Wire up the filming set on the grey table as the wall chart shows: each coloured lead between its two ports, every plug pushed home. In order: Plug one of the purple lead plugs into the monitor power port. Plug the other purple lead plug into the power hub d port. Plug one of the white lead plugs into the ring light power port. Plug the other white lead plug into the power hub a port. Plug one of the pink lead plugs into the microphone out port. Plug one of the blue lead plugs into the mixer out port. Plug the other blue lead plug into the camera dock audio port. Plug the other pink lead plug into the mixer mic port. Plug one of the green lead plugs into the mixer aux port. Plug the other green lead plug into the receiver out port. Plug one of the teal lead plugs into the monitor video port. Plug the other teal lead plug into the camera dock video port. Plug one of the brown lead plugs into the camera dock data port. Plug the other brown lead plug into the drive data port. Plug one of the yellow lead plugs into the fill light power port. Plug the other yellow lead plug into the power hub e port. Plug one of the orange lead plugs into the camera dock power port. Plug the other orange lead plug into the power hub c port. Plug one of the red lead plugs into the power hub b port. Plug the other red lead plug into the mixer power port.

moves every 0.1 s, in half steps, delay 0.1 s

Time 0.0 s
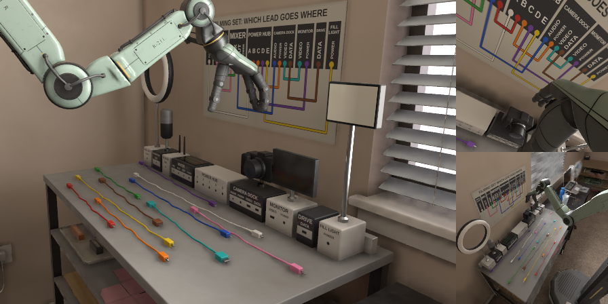C512 R508527524500600500589500546115t519487648i527625649m505626650r484626645e414514481

hold
Rm500498500
Ri497500500m500477498r500488501
Ri495500500m501448482r500451492
Ri493500499m502436455r502430465
Rm502454450r503441438
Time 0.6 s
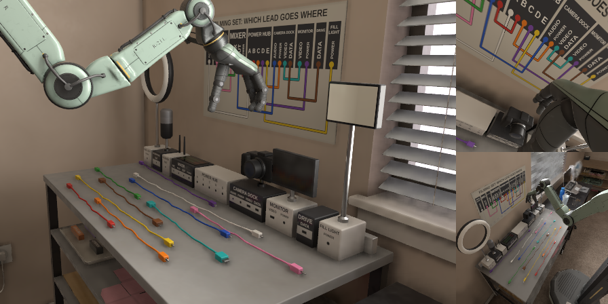C512 R508527524500600500589500546099t519487648i523624649m506585640r483592643e414514481

Rm502480465r504473445
hold
Rm500498492r500500491
Ri500501500m500500494
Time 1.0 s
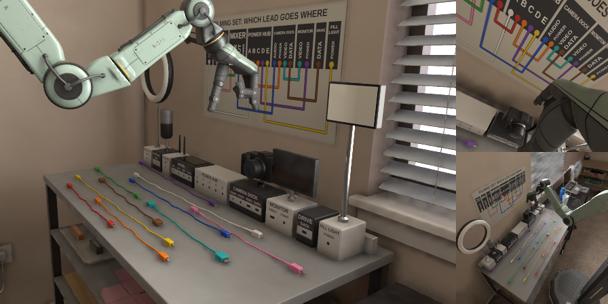C512 R508527524500600500589500546081t520487647i520621650m508552595r487549581e414514481

R494498500497496497500t500503501i500497500
R483494500491490495500t500507501i500494500
R474490500486482491500t500510501i500491500
R470488499482478488500t500511500i500490500
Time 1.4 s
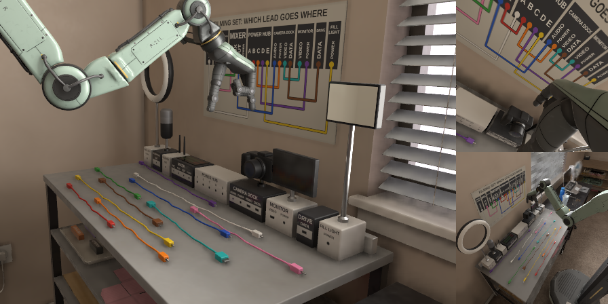C512 R505526523505600494585499553070t520494649i520614650m508553590r487549580e412515481

R468488500483476485500t500510500i500490500
R468490502483474483500t500510500i500489500
R471490503482474481500t500511500i500489500
R473490502482474481500t500511500i500489500
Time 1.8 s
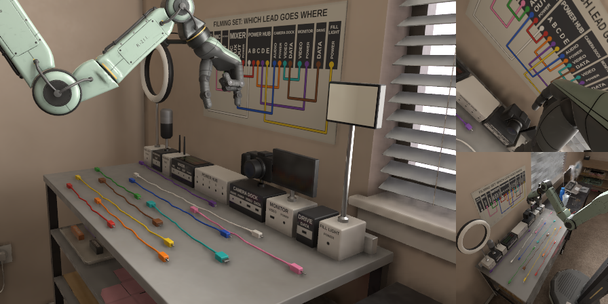C512 R499523523520596483573497569050t520507649i520600650m508553590r487549580e405518481

R475492501484474481500t500511500i500490500
R474494500486474480500t500510500i500490500
R474492500486474480500t500510500i500489500
R475492501487474479500t500510500i500489500
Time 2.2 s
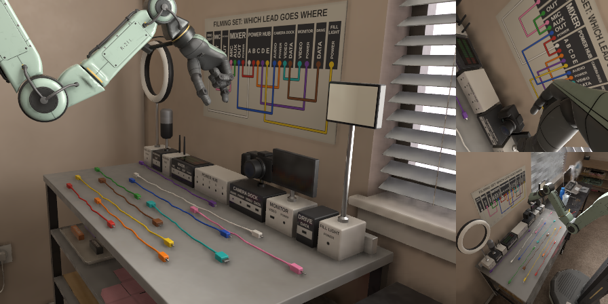C512 R494521523537590478559496581033t520519649i520589650m508553590r487549580e399521480

R477494503489474477500t500510500i500495500
R477494501490474476500t500510500i500495500
R477492501491476478500t500503499i501494499m500500499
R477492501493476477500t501512497i502483496m500500497r500500497
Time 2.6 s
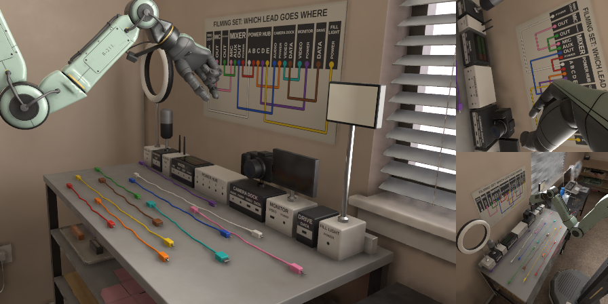C512 R489519524559578480538495592016t520531649i520579650m508553590r487549580e388526475

R477492501495476476500t500501500i500499500m500500501r500499500
R477492503496478478500t500502500i499500500m500500501
R476488505498484484500t501508498i501495498m500500498r500500498
R476482510499490492500t499499501i499504501m500500501r500501500
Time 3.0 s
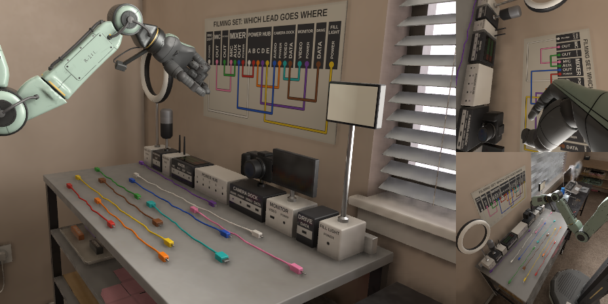C512 R485516524572568487523493597010t520534648i521574649m508553590r487548579e380528471

R482486509499496496500t499497501m500500501
R493494505r500500502
hold
hold
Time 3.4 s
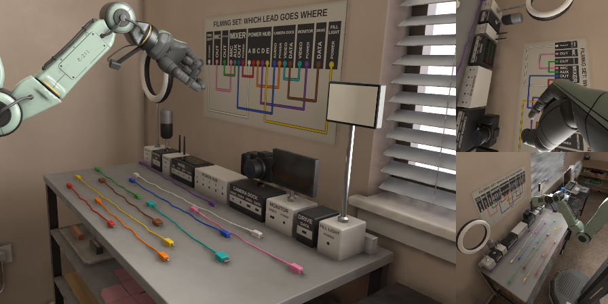C512 R482514526575566489520493598013t519534648i520578650m508553590r487549579e377528470

Ri500501500
R500502500
R500510500e500510500
R500522500e500522500
R500530500e500532500
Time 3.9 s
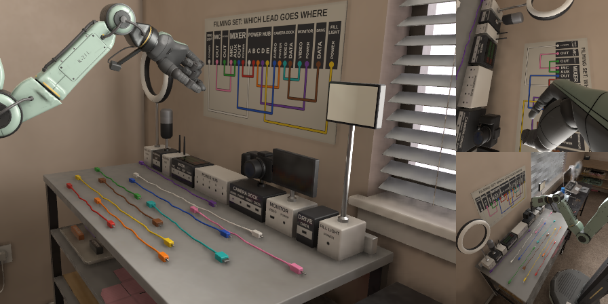C512 R482516526575566489520493598013t519533648i521578650m508553590r487548580e377529470

R500538500e500538500
R500546500e497542497
R500550500e494542496
R500544500e497540497
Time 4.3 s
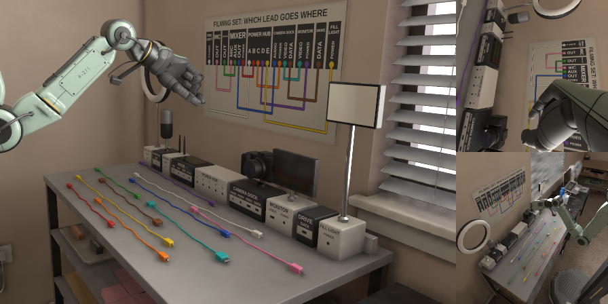C512 R482525526574566489520493598013t519533648i521578650m508553590r487548580e377537470

R500538500e500540500
R500538500e500540500
R500540500e500540500
R500538500e500540500
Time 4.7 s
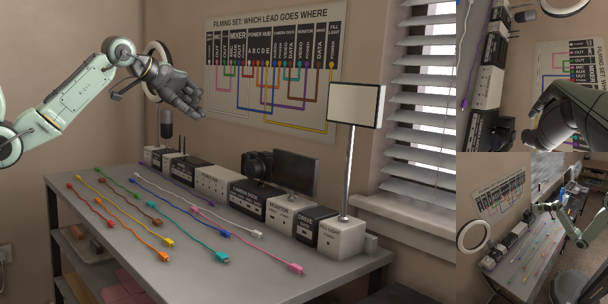C512 R482535526575566489520493598013t519533648i521578650m508553590r487548580e377548470

R500540500e500540500
R500538500e500540500
R500540500e500540500
R500542500e499540498
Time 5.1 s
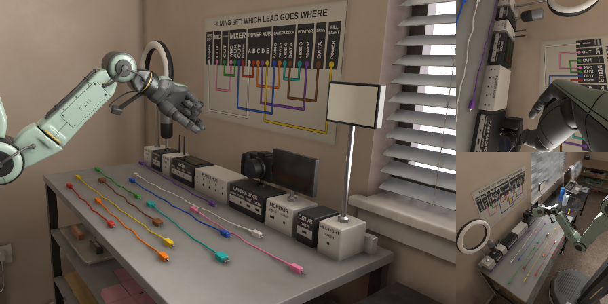C512 R482543526575566489520493598013t519533648i521578650m508553590r487548580e377555470

R500540500e500540500
R500538500e500540500
R500538500e500540500
R500538500e500540500
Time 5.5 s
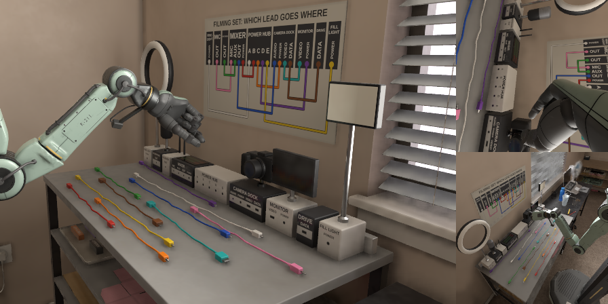C512 R482552526575566489520493598013t519533648i521578650m508553590r487548580e377564470

R500538500e500540500
R500538500e500540500
R500538500e500540500
R500540500e500540500
